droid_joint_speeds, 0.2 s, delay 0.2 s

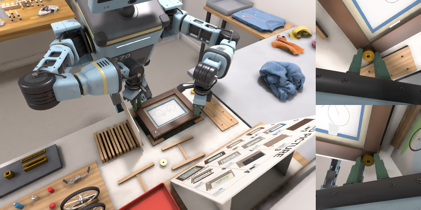R joints 131 32 -101 130 93 -80 71, 359 -99 57, -1 -1 -100, 45 -89 0, 25. L joints 114 29 -81 96 84 -96 -70, 529 121 57, 0 1 -100, -69 72 0, 25. Torso joints 342. Base. Camera 904 -303 706, -57 33 -75, 52 86 -1

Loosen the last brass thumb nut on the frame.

[-0.04, -0.02, 0.03, 0.01, -0.05, -0.06, -2.04, 0.84, -0.09, -0.01, 0.11, -0.01, -0.06, -0.07, 2.09, 0.84, 0.004, 0.000, 0.000, 0.00]
